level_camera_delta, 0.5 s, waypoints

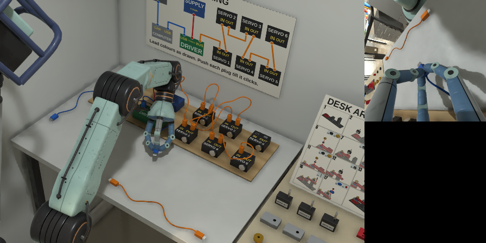R -23 1105 1194, -9 69 -72, 9 72 69, 9, tips 0 -11 139, 13 -3 144, -12 -3 143. Base. Camera 1152, 3 64 77, 100 -5 0

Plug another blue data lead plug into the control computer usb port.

R497470506513504498508t500507496i466494475m533493475 B500500500
